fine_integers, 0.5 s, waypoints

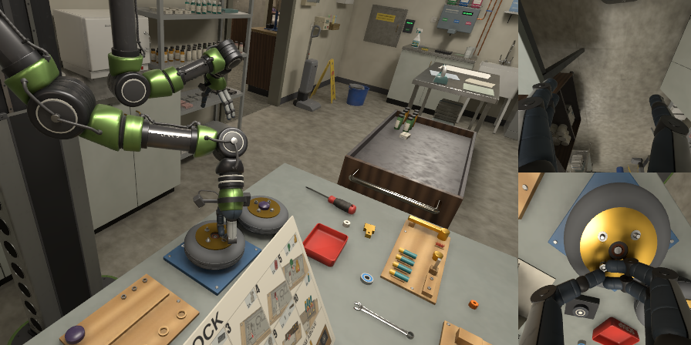R 528 71 79, -1 0 -100, -67 74 1, 0, tips 0 -8 128, 12 10 131, -12 4 129. L 167 550 193, 4 13 -99, -98 17 -1, 126, tips 0 75 145, 12 -74 147, -12 -74 147. Base. Camera 837 -486 648, -35 79 -50, 88 46 12
52789,7071,7914,11316,-29157,-52,0,0,-814,12840,1152,977,13134,-1151,428,12854,16651,55049,19322,-19478,23161,1193,12610,0,7517,14543,1152,-7408,14653,-1151,-7408,14653,0,0,0

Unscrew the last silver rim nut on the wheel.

52090,7048,7962,25566,-18202,9,0,0,-345,12560,1151,275,12732,-1152,469,12874,16656,55045,19317,-19474,23156,1193,12610,0,7519,14542,1152,-7410,14652,-1152,-7410,14652,-19,-14,-1
